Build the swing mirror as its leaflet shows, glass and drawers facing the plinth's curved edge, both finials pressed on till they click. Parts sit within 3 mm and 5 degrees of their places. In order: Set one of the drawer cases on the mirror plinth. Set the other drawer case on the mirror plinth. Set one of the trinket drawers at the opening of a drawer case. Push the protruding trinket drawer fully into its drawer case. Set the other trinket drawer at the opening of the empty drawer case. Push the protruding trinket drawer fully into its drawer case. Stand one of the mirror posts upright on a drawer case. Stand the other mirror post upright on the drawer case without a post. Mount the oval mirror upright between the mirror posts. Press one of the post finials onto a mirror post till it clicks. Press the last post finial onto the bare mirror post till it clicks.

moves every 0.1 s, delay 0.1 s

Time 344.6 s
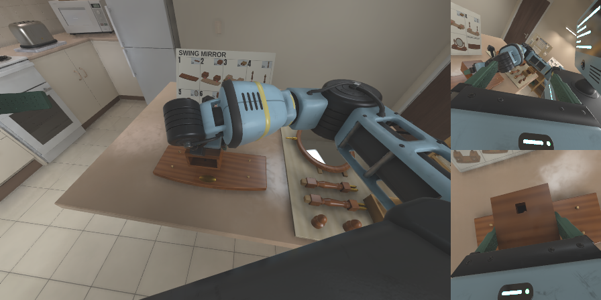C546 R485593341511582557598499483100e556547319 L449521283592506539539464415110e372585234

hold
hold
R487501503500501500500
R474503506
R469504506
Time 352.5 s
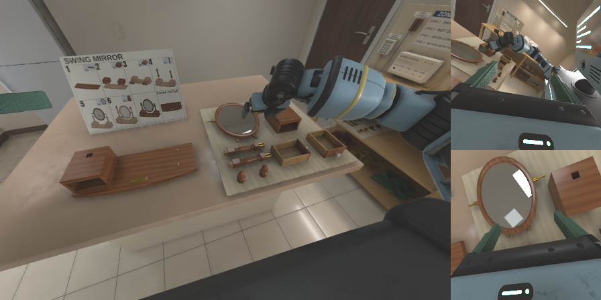C546 R536588379492583556599500513110e605548308 L449521283592506539539464415110e372585234

R544503522500495500500
R543502521500496500500
R542502521501497500500
R539502519501497500500
R524501511
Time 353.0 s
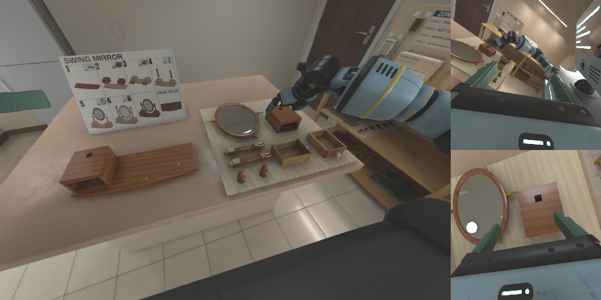C546 R558589389487582555598500522110e616548301 L449521283592506539539464415110e372585234

hold
hold
R499500500
R500502502
R499513508
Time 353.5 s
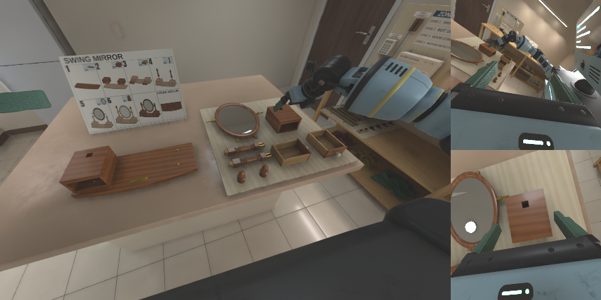C546 R566589393486582556597500524110e617549300 L449521283592506539539464415110e372585234

R497525513500501499500
R497528513
R498524511
R499521507500500500500
R499518504
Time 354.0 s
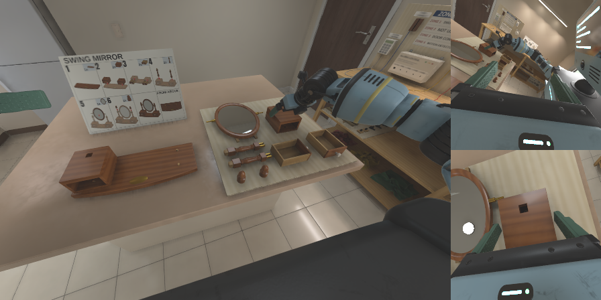C546 R565599398488582556597499523110e613553303 L449521283592506539539464415110e372585234

R499511502
hold
hold
hold
R500500500500500500478
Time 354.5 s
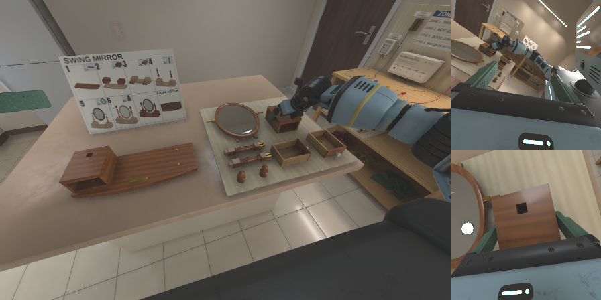C546 R565605400487582556597499523110e611555304 L449521283592506539539464415110e372585234

hold
hold
hold
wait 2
R498486499e500491501
R493473496
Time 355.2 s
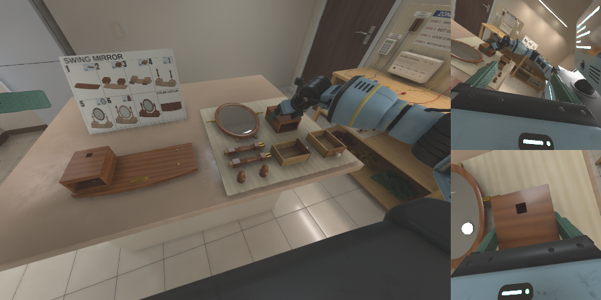C546 R565605400488582555597499523100e611555304 L449521283592506539539464415110e372585234

R481465490
R468468484
R461471481
R458477479
R456485478
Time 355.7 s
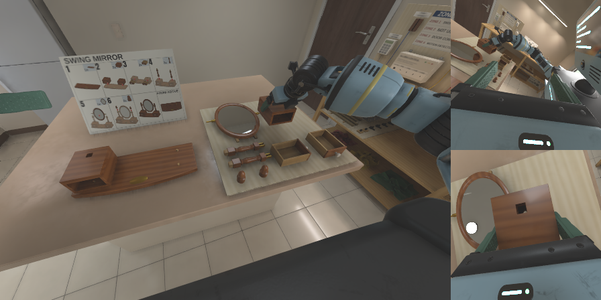C546 R550589393488582556597499523100e609549305 L449521283592506539539464415110e372585234

R455492477499499500500e483493510
R454497477e480494511
R453499477e477496512
R453500476
R454499476
